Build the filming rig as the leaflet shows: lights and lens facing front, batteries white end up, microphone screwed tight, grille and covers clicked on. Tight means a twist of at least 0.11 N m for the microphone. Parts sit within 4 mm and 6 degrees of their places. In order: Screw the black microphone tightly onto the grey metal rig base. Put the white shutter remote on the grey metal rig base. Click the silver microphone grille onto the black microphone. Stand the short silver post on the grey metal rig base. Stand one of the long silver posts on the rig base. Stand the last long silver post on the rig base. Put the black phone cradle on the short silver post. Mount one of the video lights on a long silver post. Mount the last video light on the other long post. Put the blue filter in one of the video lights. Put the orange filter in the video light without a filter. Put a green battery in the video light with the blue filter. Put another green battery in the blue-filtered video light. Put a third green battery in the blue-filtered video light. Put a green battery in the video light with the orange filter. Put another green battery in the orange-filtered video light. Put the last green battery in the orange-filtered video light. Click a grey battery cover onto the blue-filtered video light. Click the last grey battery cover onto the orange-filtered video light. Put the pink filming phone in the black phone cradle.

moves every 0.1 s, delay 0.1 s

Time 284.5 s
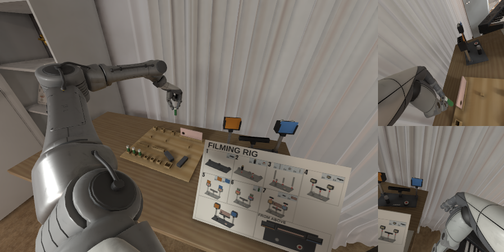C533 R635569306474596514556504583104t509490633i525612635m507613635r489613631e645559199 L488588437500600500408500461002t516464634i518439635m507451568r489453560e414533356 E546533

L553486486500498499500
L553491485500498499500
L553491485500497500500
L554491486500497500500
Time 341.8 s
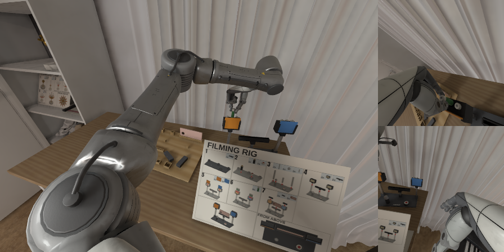C533 R634569306474595514556504583104t509490633i525612635m507613635r489613631e644559199 L557583415491599494562501422002t516464634i517438636m507452569r489454561e492526368 E546533

Lt500493498
Lt500493498
Lt500493498
L499499498t500493498
Lt500493498
Lt500493498
Lt500493498
L499500496501500501500t499493498
L498502495502499501500t499493498e508500498
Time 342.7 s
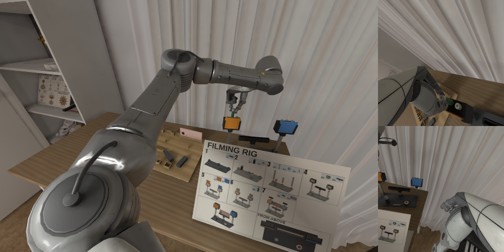C533 R634569306474595514556504583104t509490633i525612635m507613635r489613631e644559199 L557583415490599494562501422002t516464634i517438636m507452570r489454562e492526368 E546533

L499503495t499493498e509498497
L499503497t499493498e509498497
L500504497t499493498
L499504498t499493498
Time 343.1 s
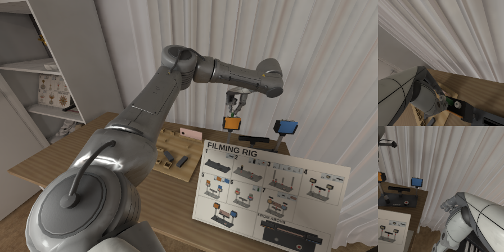C533 R634569306474595514556504583104t509490633i525612635m507613635r489613631e644559200 L557585414490599495563503422002t516464634i517438636m507452570r489454562e492524367 E546533

L500505498t499493498
L500505498t499493498
L500505498t499493498
L499504498t499493498
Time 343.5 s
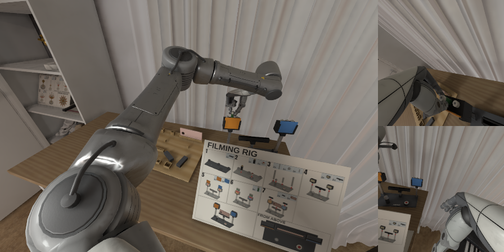C533 R634569306474595514556504583104t509490633i525612635m507613635r489613631e644559200 L557587414490599495563502422002t516464634i517438636m507452570r489454562e493525367 E546533

L499504498t499493498
L500504498t499493498
L500504498t499493498
L500504498t499493498
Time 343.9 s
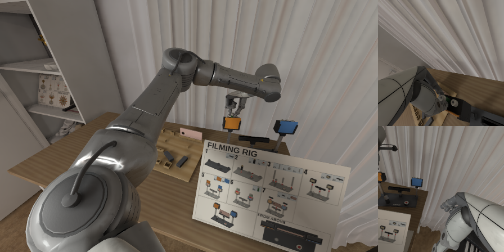C533 R634569306474595514556504583104t509490633i525612635m507613635r489613631e644559200 L557589414490599495563502422002t516464634i517438636m507452570r489454562e493526368 E546533

L499504498t499493498
L499504498t499493498
L499503498t499493498
Lt499494498
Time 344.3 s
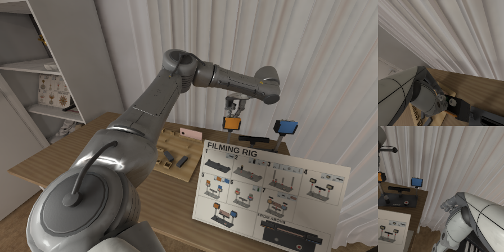C533 R634569306474595514556504583104t509490633i525612635m507613635r489613631e644559199 L557591414490599495563502422002t516463634i517438636m507452570r489454562e493527368 E546533

Lt499494498
Lt499493498
Lt499494499i501506498
L500499498t500498499i501502499
L500498498t500501500i500499500
L500497498
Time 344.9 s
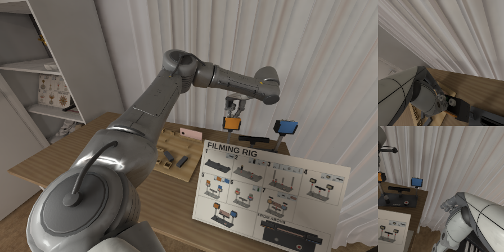C533 R634569306474595514556504583104t509490633i525612635m507613635r489613631e644559200 L557591414490599495563502422003t516464634i517437636m507452570r489454562e493527368 E546533

L499494498t500501500i500499500
L499489498t500501500i500499500
L497485497t499503500i499497500
L485488495500501501500t499506500i499493500m500500502r500501502
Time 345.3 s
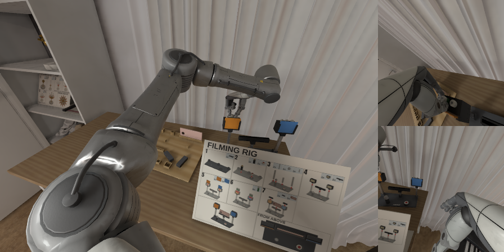C533 R634569306474595514556504583104t509490633i525612635m507613635r489613631e644559199 L557588414490599495563502422006t516466634i517436636m507452570r489454562e492526368 E546533

L472495493t499508500i499490500r500502505
L461509492499500501500t498510500i499489500m500503505r500501506e469500506
L456521491498500501500t499510500i500490500m500502505r500501506e467504506
L455527490498501502500t498511499i500490499m499501504
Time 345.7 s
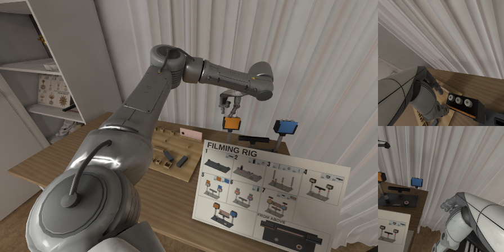C533 R634569306474595514556504583104t509490633i525612635m507613635r489613631e644559200 L545589412489599495562503422021t514476634i516424636m507454574r489456568e478524370 E546533

L456528490498501502500t498511499i500490499m499499505
L456529490497501502500t498511500i500489500r500500501
L456529490497501502500t498511500i500489500
L455529491497501502500t498510500i500490500
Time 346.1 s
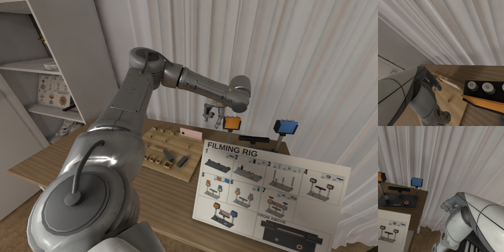C533 R634569306474595514556504583104t509490633i525612635m507613635r489613631e644559200 L529599409487599493561502421039t512488634i516412635m506454580r489457571e466526371 E546533

L456528491498501502500t499508500i500491500
L456528490498501502500e472508498
L456528490498501502500t500501500
L456528490498501502500t500499500
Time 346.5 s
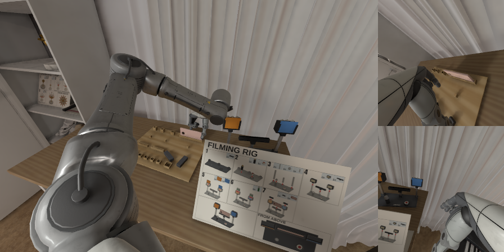C533 R635569306474595514556504583104t509490633i525612635m507613635r489613631e644559199 L508613405484598490559501419057t510500634i516400636m506453580r489456571e448531370 E546533

L456529491498501502500
L456529491498501502500
L456528490498501502500
L460526491498501501500
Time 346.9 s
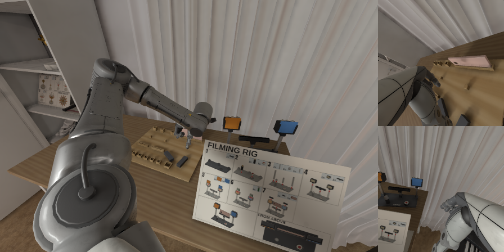C533 R635569306474595514556504583104t509490633i525612635m507613635r489613631e644559199 L490626402481597487558501418056t511499634i516400636m506453580r489456571e435535367 E546533

L465523492
L476519494
L486514496
L494508497500500501500
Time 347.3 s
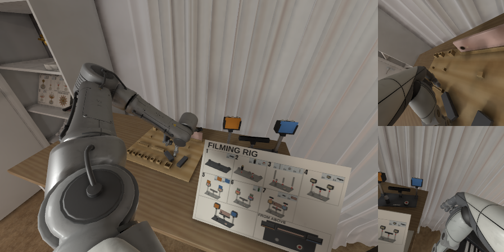C533 R635569306474595514556504583104t509490633i525612635m507613635r489613631e644559200 L477635400480597486557500418056t511499634i516400636m506453580r489456571e429537365 E546533

hold
hold
hold
hold
hold
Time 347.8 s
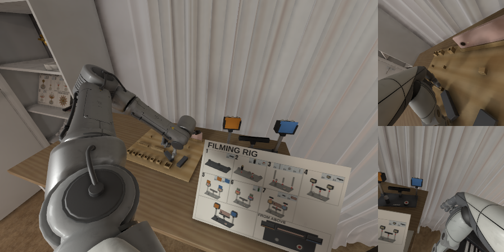C533 R635569306474595514556504583104t509490633i525612635m507613635r489613631e644559199 L476636399479597486557500418056t511499634i516400636m506453580r489456571e429537365 E546533

L501499499
hold
hold
L500499499
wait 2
L501506496e510502505
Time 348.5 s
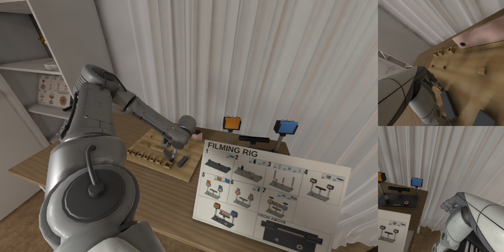C533 R635569306474595514556504583104t509490633i525612635m507613635r489613631e644559199 L476636400479597486557500418056t511499634i516400636m506453580r489456571e429537365 E546533

L501513495
L501515496
L500513497
L500507498
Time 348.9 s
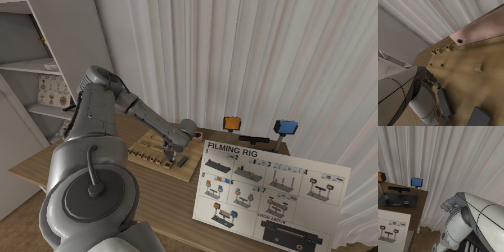C533 R635569306474595514556504583104t509490633i525612635m507613635r489613631e644560199 L477642399479597486557500418056t511499634i516400636m506453580r489456571e431539367 E546533

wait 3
Lt500497500i500502500
Lt501495500i500504500
hold
Lt501495500i500504500
Lt501495500i500504500
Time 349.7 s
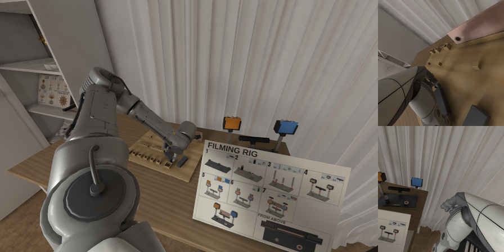C533 R635569306474595514556504583104t509490633i525612635m507613635r489613631e644560199 L477643399479597486557500418047t512492634i516405636m506453580r489456571e432539367 E546533

Lt501495500i500504500
Lt500499500i500499500
Lt500492500i500508500m500500499r500500499
Lt501484499i501517499m500500496r500500497
Lt501478498i502523498
Lt501478498i502521499m500500497r500500497
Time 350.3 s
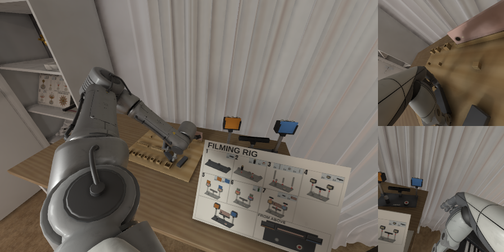C533 R635569306474595514556504583104t509490633i525612635m507613635r489613631e644560199 L477643399479597486557500418044t512490634i516407635m506453577r489456569e432539367 E546533

Lt501476497i501522498m500500497r500500497
Lt501477497i501522498m500500497r500500497
Lt501477498m500500497r500500497
Lt501477498m501500497r500499497
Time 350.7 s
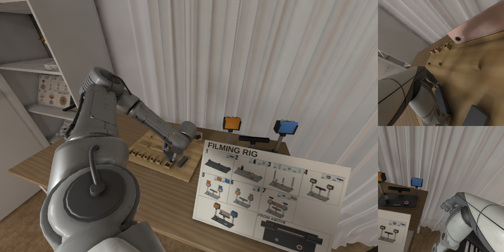C533 R635569306474595514556504583104t509490633i525612635m507613635r489613631e644560199 L477643399479597486557500418043t512490634i516407635m506453574r489456565e432539367 E546533

Lt501477498m501500497r500499497
Lt501477497m500500497
Lt501477497m500499497r500499498
Lt501477497
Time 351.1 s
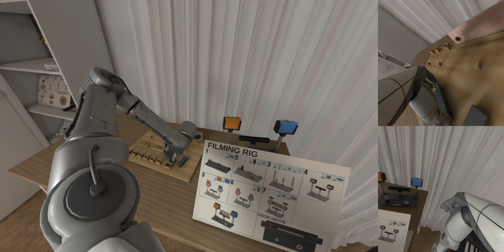C533 R635569306474595514556504583104t509490633i525612635m507613635r489613631e644560199 L477643399479597486557500418043t512490634i516407636m507453570r489455562e432539367 E546533

Lt501477497m500499499r499499499
L500495498t501477497m500499499r499499499
L500489498t501477497
L500483499t501477497
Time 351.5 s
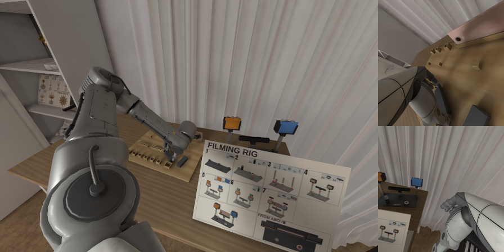C533 R635569306474595514556504583104t509490633i525612635m507613635r489613631e644560199 L477641398479597486557500418044t512489634i516407635m507451568r488454560e431539366 E546533

L500481499t501477497
L500485499t501477497
L499492498t501477497
Lt501477497
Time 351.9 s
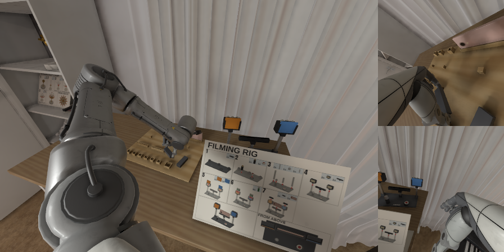C533 R635569306474595514556504583104t509490633i525612635m507613635r489613631e644560200 L477635399479597486557500418044t512489634i516407635m507451567r488454560e429537365 E546533

Lt501477497
Lt501477497
L500495499t501477497
L500486499t501477497
L500474498t501477497
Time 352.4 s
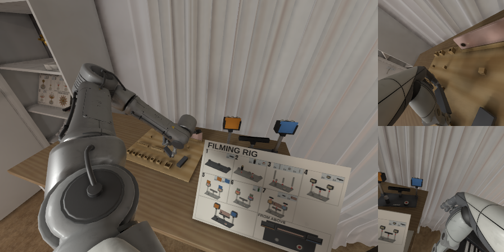C533 R635569306474595514556504583104t509490633i525612635m507613635r489613631e644560199 L477633399479597486557500418044t512489634i516407635m507451567r488454560e428536364 E546533

L500461498t501477497i502523498
L500451498t501477497
L500445499t501477497
L502443499500502500500t501477497
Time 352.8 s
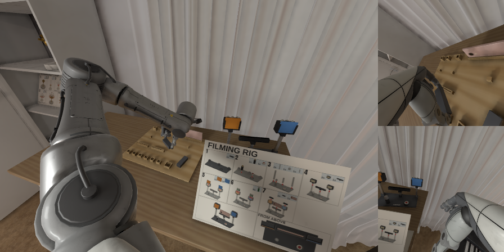C533 R635569306474595514556504583104t509490633i525612635m507613635r489613631e644560199 L477615399480597486557500418044t512489634i517407636m507451567r488454560e421530360 E546533

L506442499499504500500t501477497
L514445498499509501500t501477497e502487497
L526450498500514501500t501477497
L536460499500518501500t501477498
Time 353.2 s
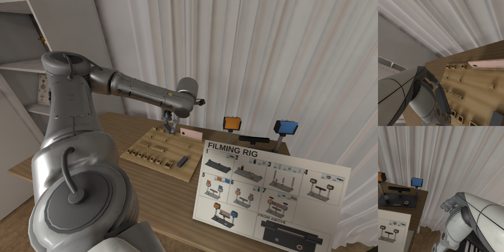C533 R635569306474596514556504583104t509490633i525612635m507613635r489613631e645560200 L483592399478597489546500411044t512489634i517407636m507451567r488454560e420525357 E546533

L543473499500519500500t501477498
L546484500500520500500t501477497
L546492499500520500500t501477497
L545496499500520500500t501477497
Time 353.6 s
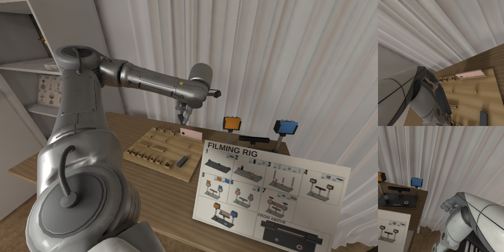C533 R635569306474596514556504583104t509490633i525612635m507613635r489613631e644560200 L501584399475597495520500402044t512489634i517407636m507451567r488454560e429523361 E546533

L543498498500520499500t501477497
L542498499500519499500t501477497e525497509
L540498499500519499500t501477497
L540497499500520499500t502477497
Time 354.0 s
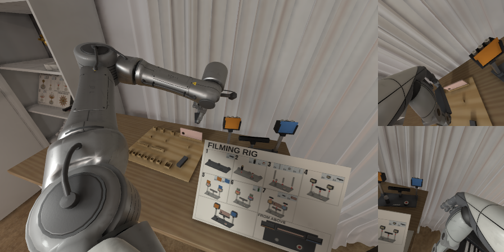C533 R635569306474596514556504583104t509490633i525612635m507613635r489613631e644559200 L518583400474597502492499400044t512489634i517407636m507451567r488454560e439521365 E546533

L539497499500520499500t502477497
L538498499501520499500t502477497
L537499499501520499500t502477497
L537499498500520499500t502477498
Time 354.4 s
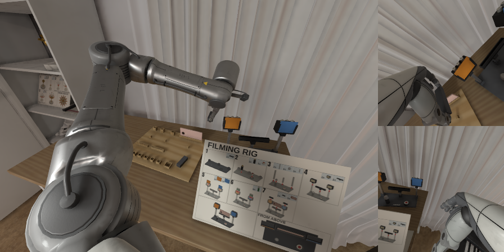C533 R635569306474596514556504583104t509490633i525612635m507613635r489613631e644559200 L534582400476597509464500407044t512489634i517407636m507451567r488454560e447521367 E546533

L537498499500520499500t502477498
L537498499500520498500t502477497e521500504
L537498499500519498500t502477497e521501504
L537498499500519499500t502477497
